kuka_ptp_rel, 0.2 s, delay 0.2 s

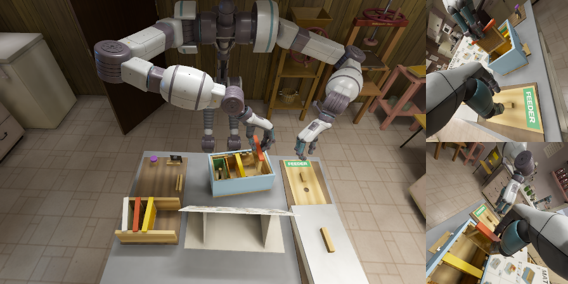R joints 118 29 -106 113 86 -37 -18, 600 126 239, 28 4 -96, -13 99 0, 14, tips 22 41 154, 30 76 155, 6 75 154. L joints 25 72 -13 122 77 -55 -34, 567 364 151, 22 14 -97, -47 88 2, 31, tips 21 -32 153, 30 -84 155, 6 -84 154. Torso joints 503. Base. Camera 1238 -70 954, -68 0 -73, 1 100 0

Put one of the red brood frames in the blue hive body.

R: PTP_REL {A1 -1.16, A2 -0.62, A3 -1.16, A4 -1.31, A5 1.65, A6 0.92, A7 -3.39}
R: GRIP(0.2)
L: PTP_REL {A1 0.02, A2 0.08, A3 0.08, A4 0.11, A5 0.00, A6 -0.01, A7 0.10}
L: GRIP(31.0)
